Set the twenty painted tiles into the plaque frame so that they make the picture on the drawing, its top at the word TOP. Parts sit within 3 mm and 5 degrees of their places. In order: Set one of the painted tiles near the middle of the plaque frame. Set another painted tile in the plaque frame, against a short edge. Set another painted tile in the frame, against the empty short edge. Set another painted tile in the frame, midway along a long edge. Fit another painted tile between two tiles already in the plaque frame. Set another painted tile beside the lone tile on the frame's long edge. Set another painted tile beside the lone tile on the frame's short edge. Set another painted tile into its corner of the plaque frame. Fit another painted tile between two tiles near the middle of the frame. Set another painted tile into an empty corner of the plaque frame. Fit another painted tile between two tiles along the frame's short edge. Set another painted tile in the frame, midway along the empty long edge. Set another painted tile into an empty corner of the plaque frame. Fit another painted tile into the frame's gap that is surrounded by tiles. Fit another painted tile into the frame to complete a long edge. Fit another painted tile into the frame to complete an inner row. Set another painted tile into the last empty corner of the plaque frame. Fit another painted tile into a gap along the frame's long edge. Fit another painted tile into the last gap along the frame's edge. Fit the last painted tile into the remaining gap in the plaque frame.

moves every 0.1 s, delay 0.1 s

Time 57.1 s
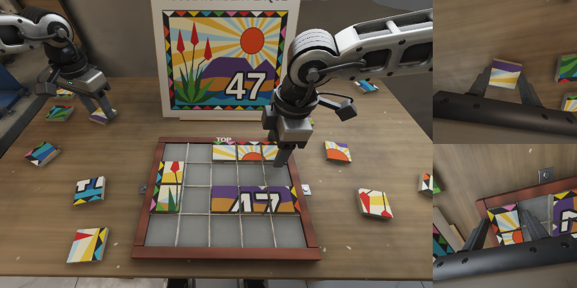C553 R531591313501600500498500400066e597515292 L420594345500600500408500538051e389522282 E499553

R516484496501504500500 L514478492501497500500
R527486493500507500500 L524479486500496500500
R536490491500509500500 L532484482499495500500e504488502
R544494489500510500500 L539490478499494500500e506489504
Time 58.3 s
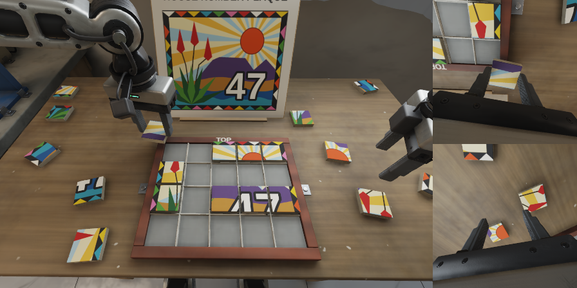C553 R587584299500600500458500409066e628529239 L469584317500600500401500516051e404512292 E499553

R551505487500510499500 L545500474500494499500
R546507488500510499500e497517469 L546502475500494500500
R540509490500510500500e496514477 L545504475500495500500
R530508494500508500500e497510485 L541506477500495500500
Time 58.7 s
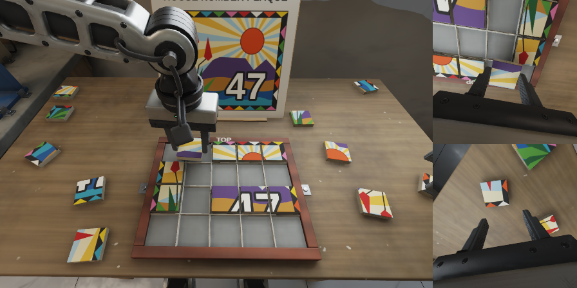C553 R607587294500600500445500417066e627537224 L489585306500600501400500508051e420509299 E499553

R521505495500506499500 L535508480499495499500
R511502498 L526507485499495499500
L518505490500496500500
L509502495
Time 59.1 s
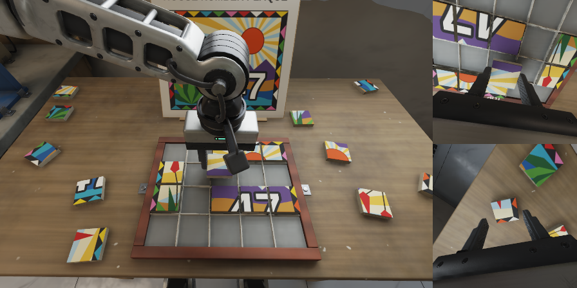C553 R613588292500600500441501420066e627538222 L502588299500600500400500501051e433510302 E499553

R499500500500501500500
L500500500500500499500
hold
hold
